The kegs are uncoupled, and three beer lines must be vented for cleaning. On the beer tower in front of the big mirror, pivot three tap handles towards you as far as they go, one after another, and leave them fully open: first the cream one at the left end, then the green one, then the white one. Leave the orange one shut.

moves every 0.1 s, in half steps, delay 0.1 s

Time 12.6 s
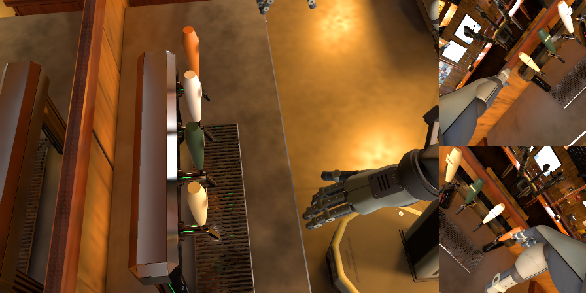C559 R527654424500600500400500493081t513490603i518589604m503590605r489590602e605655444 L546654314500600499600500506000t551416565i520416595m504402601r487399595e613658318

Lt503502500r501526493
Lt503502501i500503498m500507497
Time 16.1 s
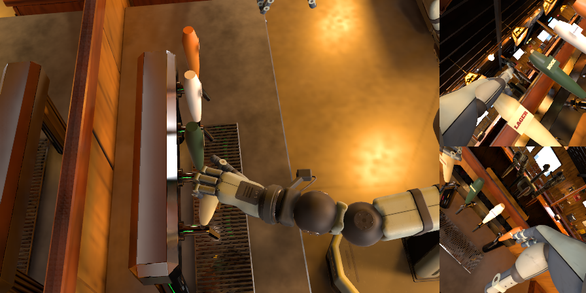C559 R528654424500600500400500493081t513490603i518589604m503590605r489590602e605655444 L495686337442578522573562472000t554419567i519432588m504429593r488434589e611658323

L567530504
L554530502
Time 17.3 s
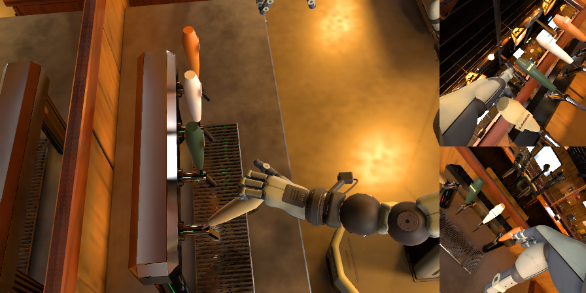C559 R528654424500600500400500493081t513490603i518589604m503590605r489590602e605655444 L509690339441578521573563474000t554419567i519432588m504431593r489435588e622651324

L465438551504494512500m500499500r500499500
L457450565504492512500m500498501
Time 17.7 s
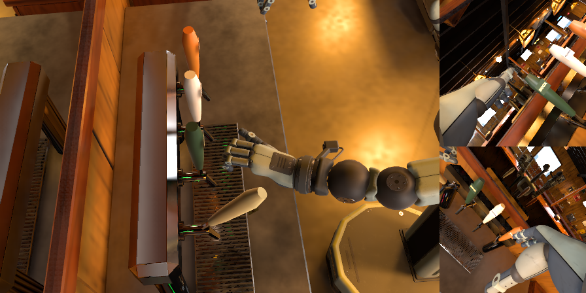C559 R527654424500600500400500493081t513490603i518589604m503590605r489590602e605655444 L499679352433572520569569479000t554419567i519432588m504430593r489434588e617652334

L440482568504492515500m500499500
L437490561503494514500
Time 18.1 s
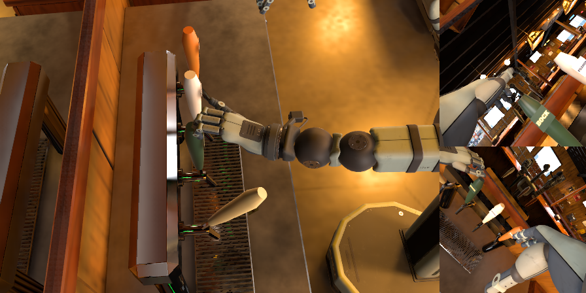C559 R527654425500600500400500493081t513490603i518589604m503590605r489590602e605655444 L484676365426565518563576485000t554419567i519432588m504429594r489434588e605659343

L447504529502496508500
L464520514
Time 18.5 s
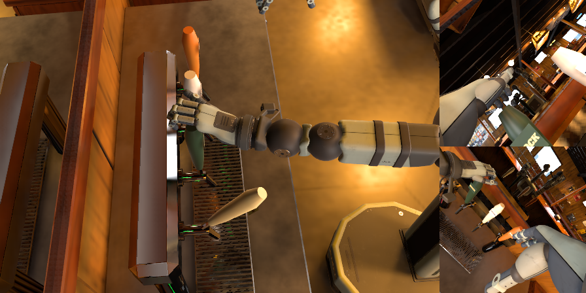C559 R527654425500600500400500493081t513490603i518589604m503590605r489590602e605655444 L474681370424562517561578486000t554419567i519432588m504429594r489434588e596668347

L508538498
L511524498
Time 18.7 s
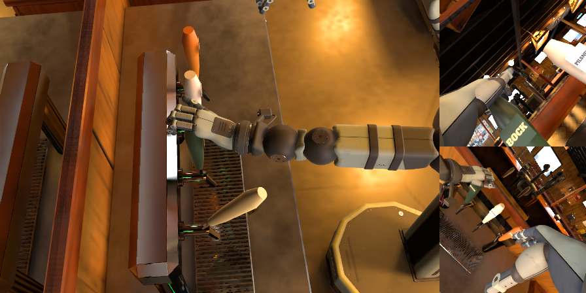C559 R527654424500600500400500493081t513490603i518589604m503590605r489590602e605655444 L475685370423562517560579487000t554419567i519432588m504429594r489434588e596668347

hold
hold
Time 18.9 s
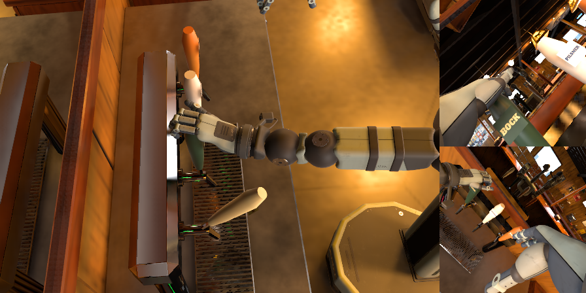C559 R528654424500600500400500493081t513490603i518589604m503590605r489590602e605655444 L475686370423562517560579486000t554419567i519432588m504429594r489434588e596668347

hold
hold
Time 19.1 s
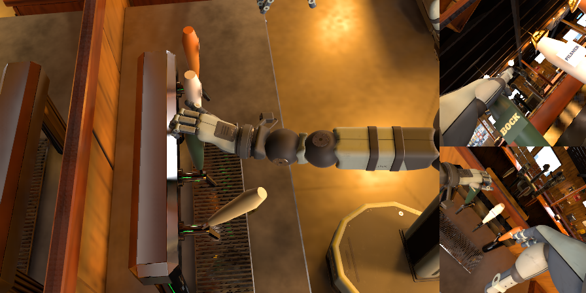C559 R528654425500600500400500493081t513490603i518589604m503590605r489590602e605655444 L475686370423562517560579486000t554419567i519432588m504429594r489434588e596668347

hold
L506498499
L507496497
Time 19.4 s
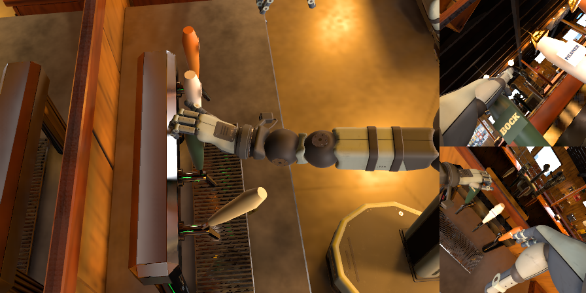C559 R527654425500600500400500493081t513490603i518589604m503590605r489590602e605655444 L475686370423562517560579486000t554419567i519432588m504429594r489434588e596668347

hold
hold
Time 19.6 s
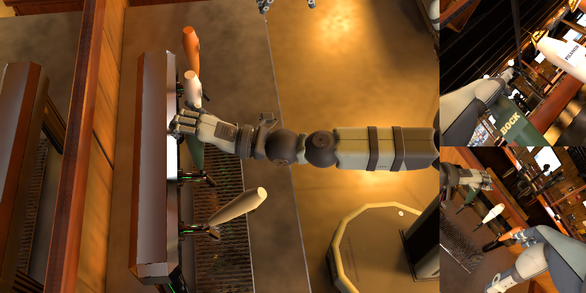C559 R527654425500600500400500493081t513490603i518589604m503590605r489590602e605655444 L475686369423562517560579487000t554419567i519432588m504429594r489434588e596668347

R504500501
hold
L516498501
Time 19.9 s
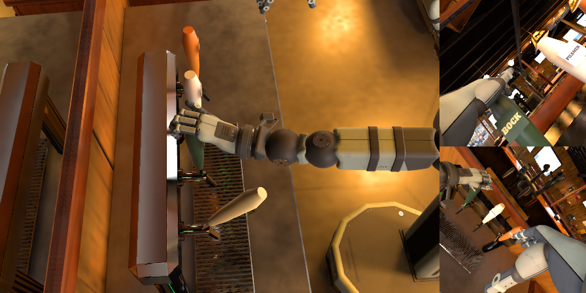C559 R527654425500600500400500493081t513490603i518589604m503590605r489590602e605655444 L475686369423562517560579486000t554419567i519432588m504429594r489434588e596668347

L537498498501500503500
L560500500501500506500
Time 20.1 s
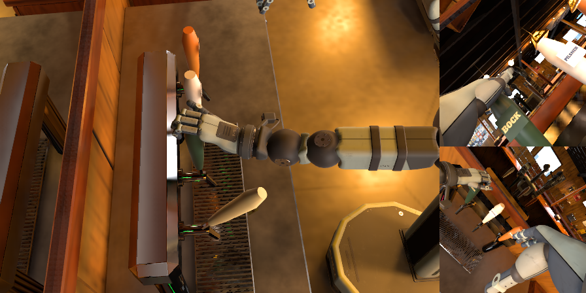C559 R527654425500600500400500493081t513490603i518589604m503590605r489590602e605655444 L477686369423562517560579487000t554419567i519432588m504429594r489434588e597667347

L575506502500500507500
L582512504500500507500
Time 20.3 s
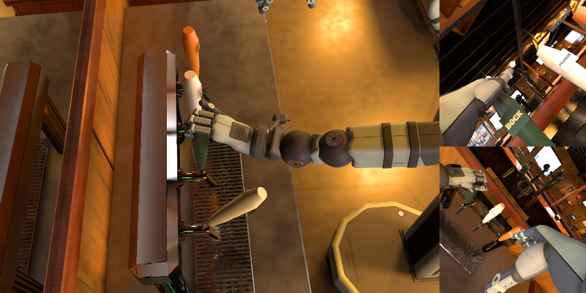C559 R527654425500600500400500493081t513490603i518589604m503590605r489590602e605655444 L486687370421559517557581487000t554419567i519432588m504429594r489434589e605659347

L579522505503500507500
L570528504503500507500
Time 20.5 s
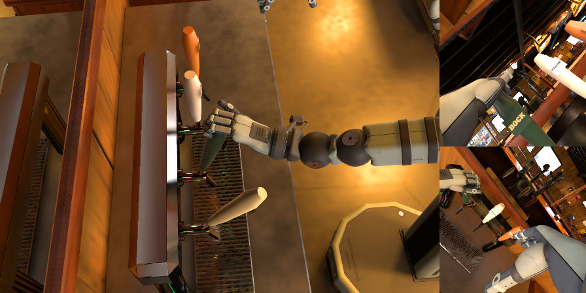C559 R528654425500600500400500493081t513490603i518589604m503590605r489590602e605655444 L495689370419556518555583488000t554419567i519432588m504429594r489434589e611655347

L558530503501500506500
L547528502499500504500m500501500
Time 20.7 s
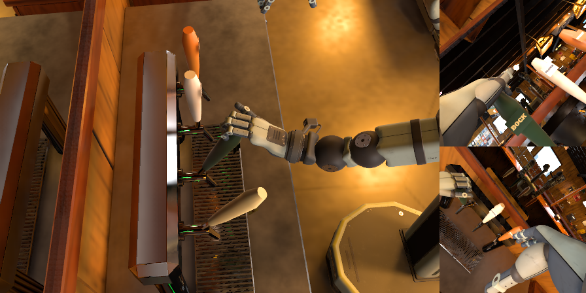C559 R528654425500600500400500493081t513490603i518589604m503590605r489590602e605655444 L500691371418555518553584488000t554419567i519432588m504429594r489434589e613654347

L537522503501500503500
L523514501m500501499
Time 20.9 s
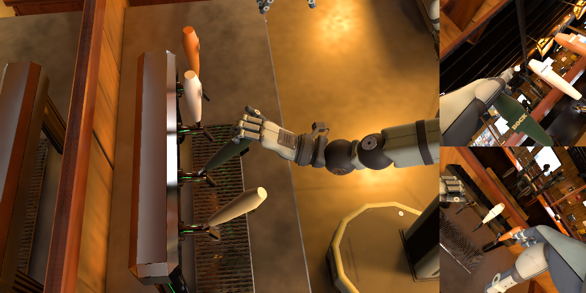C559 R527654425500600500400500493081t513490603i518589604m503590605r489590602e605655444 L505695371417553518552585488000t554419567i519432588m504429594r489434589e616652348

hold
Lm500503499r500502500
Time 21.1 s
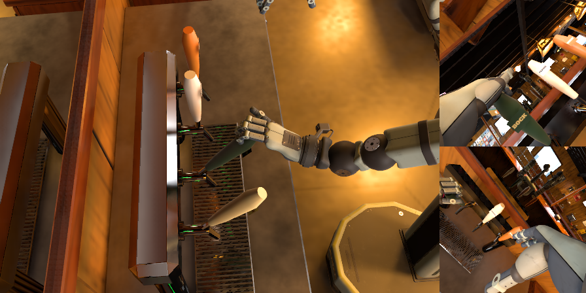C559 R527654425500600500400500493081t513490603i518589604m503590605r489590602e605655444 L506695371417553518552585489000t554419567i519432588m504427594r489432589e616652348

hold
Lm500504499r500503500
L502488504i500501500
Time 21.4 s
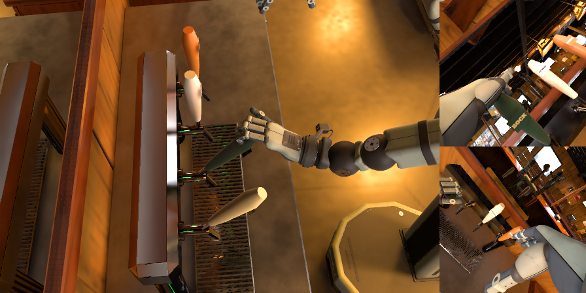C559 R527654425500600500400500493081t513490603i518589604m503590605r489590602e605655444 L506695371417553518552585489000t554419567i519432588m504427594r489432589e616652348

L496466507m500505499r501504499
L485444519
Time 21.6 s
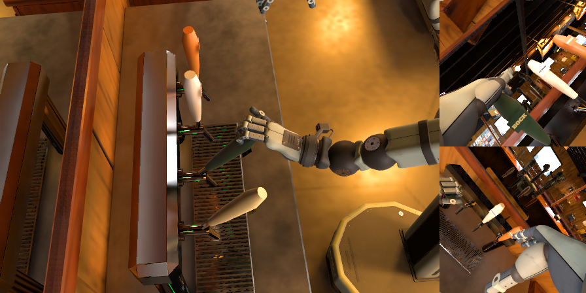C559 R527654425500600500400500493081t513490603i518589604m503590605r489590602e605655444 L506694372417553518552585488000t554419567i519432588m504430593r489434589e617652348

L473434537m500499500r500500499
L463442555r500499500
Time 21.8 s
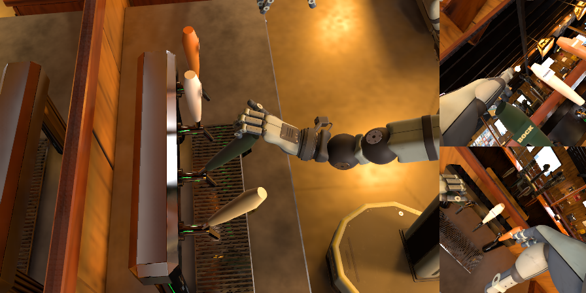C559 R528654424500600500400500493081t513490603i518589604m503590605r489590602e605655444 L503687374417553518552585488000t554419567i519433588m504432593r489436588e617652350

L455454566m500498501
L449468569e450534517
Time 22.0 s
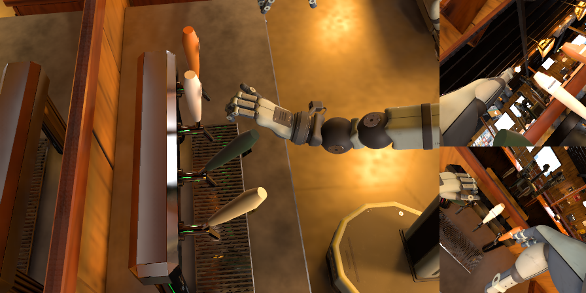C559 R528654424500600500400500493081t513490603i518589604m503590605r489590602e605655444 L499681381417553518552585488000t554419567i519433588m504430593r489435588e614654353

L444478569e440544518
L441484559e435556529
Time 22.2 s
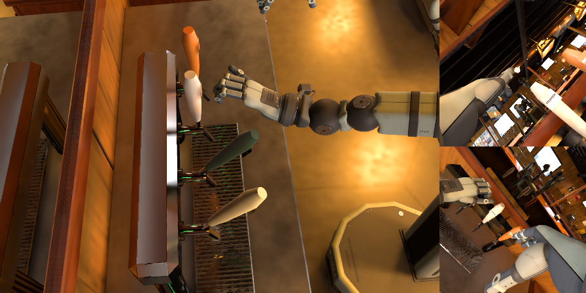C559 R527654425500600500400500493081t513490603i518589604m503590605r489590602e605655444 L492678389418554518552584488000t554419567i519433588m504430593r489435588e608658355

L438490557e428572529
L438494545502500501500e429582527
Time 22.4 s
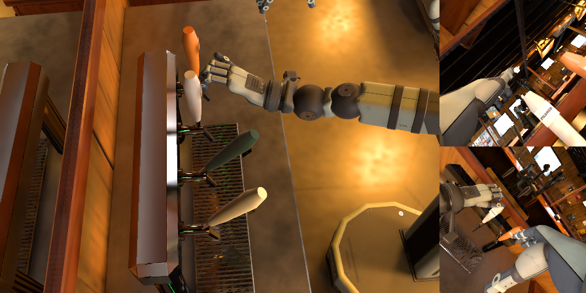C559 R527654425500600500400500493081t513490603i518589604m503590605r489590602e605655444 L485677395418554518552584488000t554419567i519433588m504430594r489435588e601666358

L443498531e435586529
L458508520e449580526
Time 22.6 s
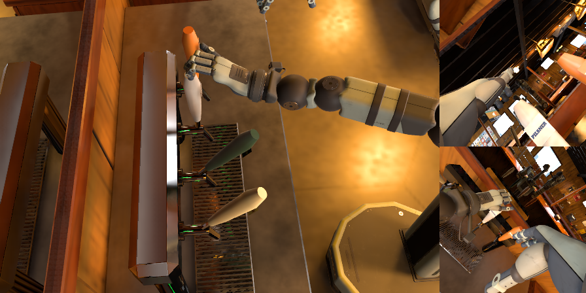C559 R527654425500600500400500493081t513490603i518589604m503590605r489590602e605655444 L478677400418554518553584488000t554419567i519433588m504430594r489435588e594674361

L474526509
L490536501
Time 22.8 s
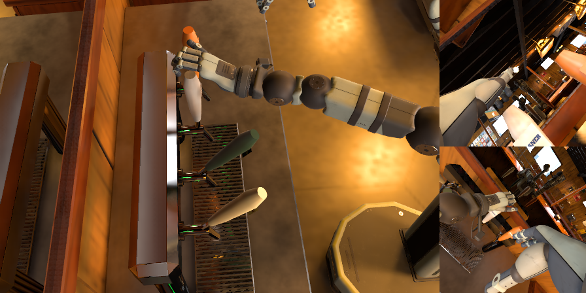C559 R527654425500600500400500493081t513490603i518589604m503590605r489590602e605654444 L474678402418554518553584488000t554419567i519433588m504430594r489435588e592678362

L504538498
L511530495
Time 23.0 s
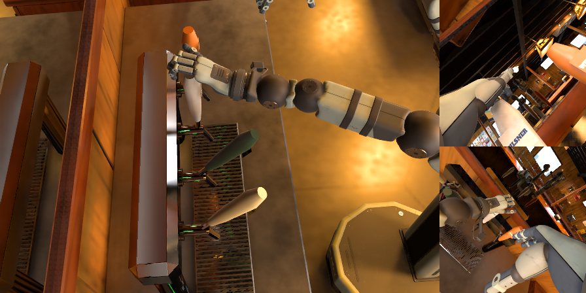C559 R527654425500600500400500493081t513490603i518589604m503590605r489590602e605655444 L472682403418554518552584488000t554419567i519433588m504430594r489435588e590682363

hold
L505502496
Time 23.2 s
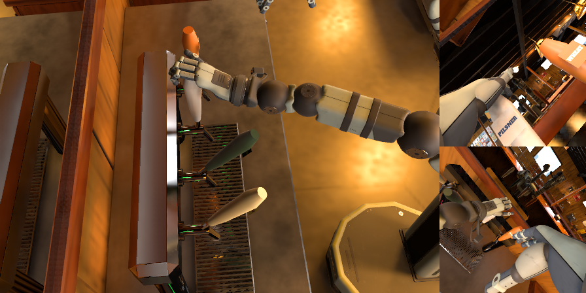C559 R528654425500600500400500493081t513490603i518589604m503590605r489590602e605655444 L472686402417553518552585488000t554419567i519433588m504430594r489435588e591681363

L504500498
hold
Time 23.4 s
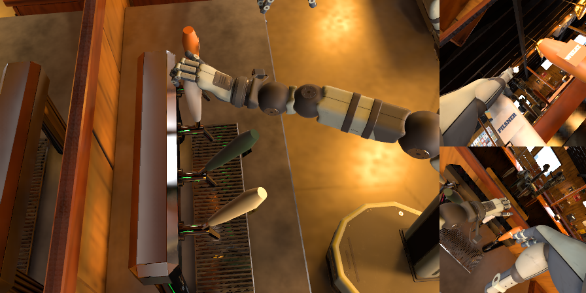C559 R528654425500600500400500493081t513490603i518589604m503590605r489590602e605655444 L472686402417553518552585489000t554419567i519433588m504430594r489435588e591681363

L517498497
L538496497e518462481
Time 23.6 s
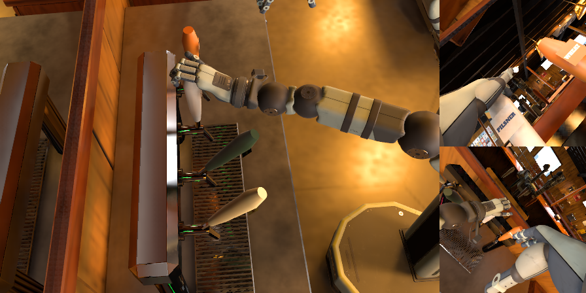C559 R527654425500600500400500493081t513490603i518589604m503590605r489590602e605655444 L472687402417553518552585488000t554419567i519433588m504430594r489435588e591679362

L562498498e529444474
L578502499
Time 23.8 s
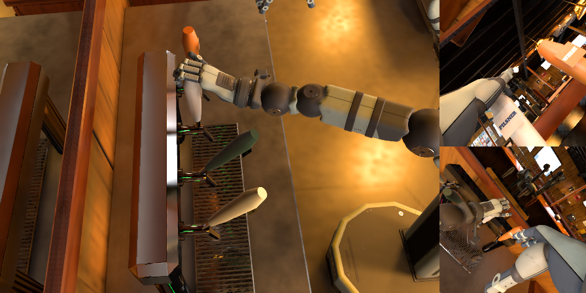C559 R527654425500600500400500493081t513490603i518589604m503590605r489590602e605655444 L475686402417553518552585488000t554419567i519433588m504430594r489435589e593676361

L584510501
L583518502
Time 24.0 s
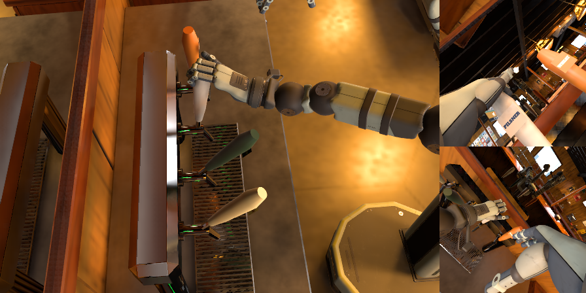C559 R528654425500600500400500493081t513490603i518589604m503590605r489590602e605654444 L486687402417553519552585489000t554419567i519433588m504430594r489434589e601665358

L573526503
L560528504r499500500
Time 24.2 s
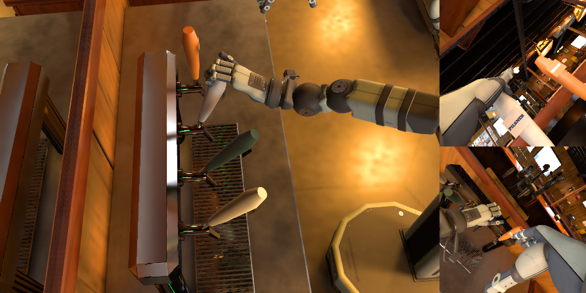C559 R528654425500600500400500493081t513490603i518589604m503590605r489590602e605654444 L494689403417553519552585489000t554419567i519433588m504429594r489434589e605661357

L547526502
L536522500
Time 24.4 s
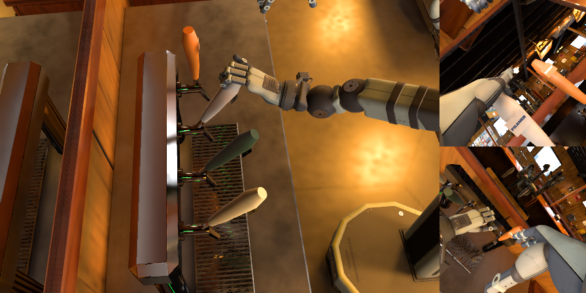C559 R528654425500600500400500493081t513490603i518589604m503590605r489590602e605655444 L499692403417553519552585489000t554419567i519433588m504429594r489434589e606660357

L524514500
Lr501500500
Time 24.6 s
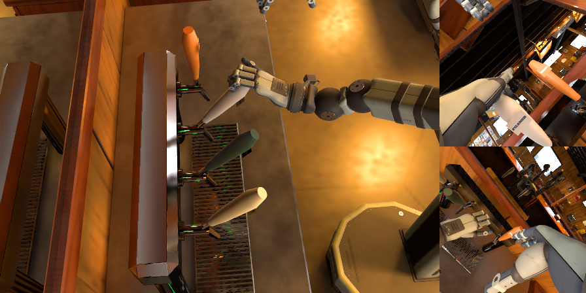C559 R527654425500600500400500493081t513490603i518589604m503590605r489590602e605655444 L503694404417553519552585489000t554419567i519433588m504429594r488434589e608659357

hold
Lm500502499r501502500
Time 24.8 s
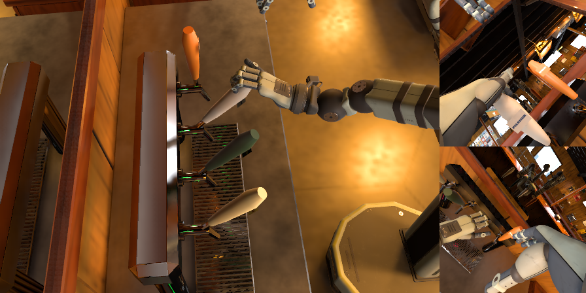C559 R527654425500600500400500493081t513490603i518589604m503590605r489590602e605655444 L504695404417553518552585489000t554419567i519433588m504427594r488432589e608659357

Lm500503498r501503500
L504488501
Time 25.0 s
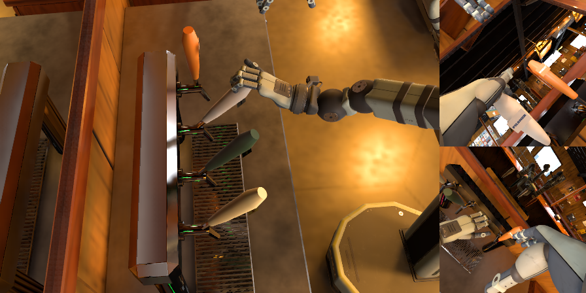C559 R527654425500600500400500493081t513490603i518589604m503590605r489590602e605654444 L504695403417553518552585489000t554419567i519433588m504427594r489432589e608659357

L501464498m500504498r501504499
L513442494499500502500
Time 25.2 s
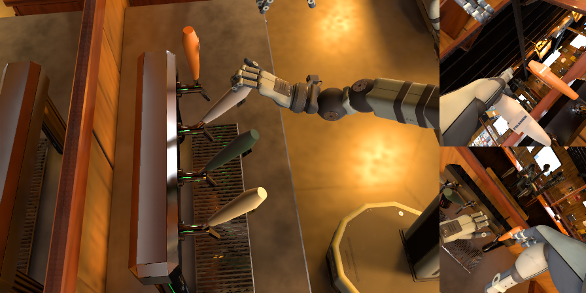C559 R527654425500600500400500493081t513490603i518589604m503590605r489590602e605654444 L504692404417553518552585489000t554419567i519433588m504430592r489435589e610658356

L535432487m500500501r499500500
L558440481m500499501r499499500
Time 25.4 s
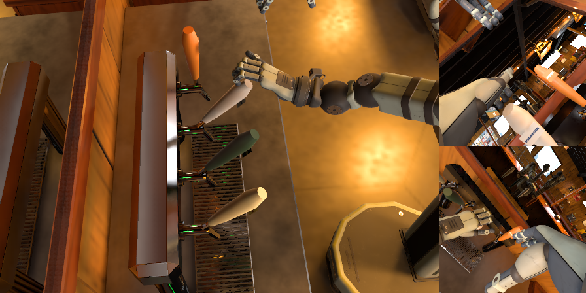C559 R527654425500600500400500493081t513490603i518589604m503590605r489590602e605654444 L505686403417553518552585488000t554419567i519433588m504431592r490436588e611656356

L579462476e551468457
L579484476r500499500e533478443
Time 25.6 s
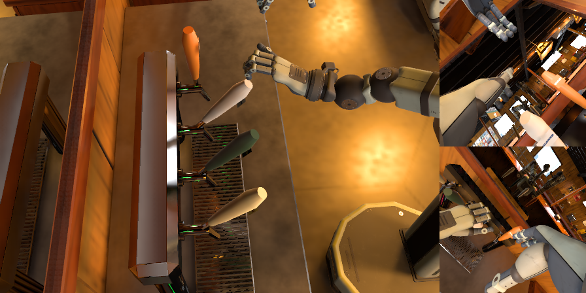C559 R528654425500600500400500493081t513490603i518589604m503590605r489590602e605655444 L515680400417553518552585488000t554419567i519433588m504430593r489435589e621650350

L565498479e517488446
L542504485e507494464
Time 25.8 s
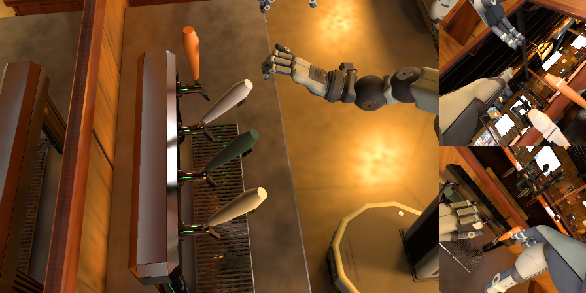C559 R528654425500600500400500493081t513490603i518589604m503590605r489590602e605655444 L523680398417553518552585489000t554419567i519433588m504430593r489434589e623649344

hold
L504500501
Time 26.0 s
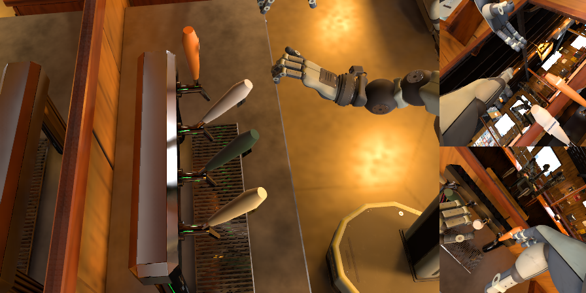C559 R528654424500600500400500493081t513490603i518589604m503590605r489590602e605655444 L524680397417553518552585489000t554419567i519433588m504430593r489434589e623648342

hold
hold
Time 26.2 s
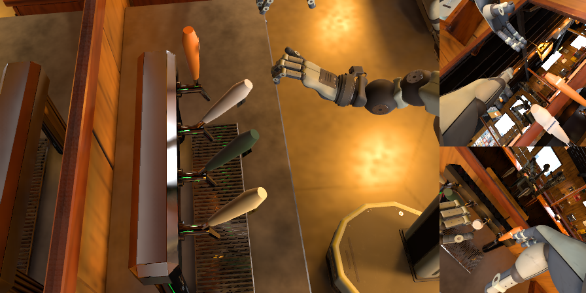C559 R527654425500600500400500493081t513490603i518589604m503590605r489590602e605655444 L524680397417553518552585489000t554419567i519433588m504430593r489434589e624648342

hold
hold
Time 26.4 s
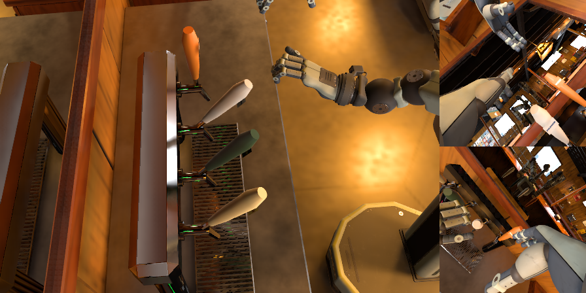C559 R527654425500600500400500493081t513490603i518589604m503590605r489590602e605655444 L524680398417553518552585488000t554419567i519433588m504430593r489434589e624648342

hold
hold
